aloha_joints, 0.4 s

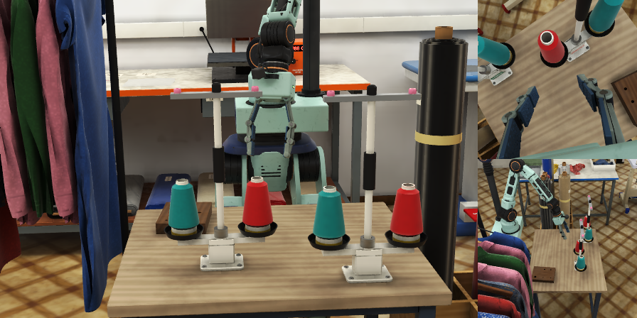R joints -50 20 -56 132 34 19 -15, 470 -33 248, 35 -11 -93, -30 -95 0, 76. Torso joints 370. Base. Camera 2078 -131 656, -97 2 -26, 2 100 -2
[-0.875, 0.344, -0.981, 2.299, 0.598, 0.329, -0.260, 0.55, 0.370, 0.000, 0.000, 0.000]

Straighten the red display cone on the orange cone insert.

done
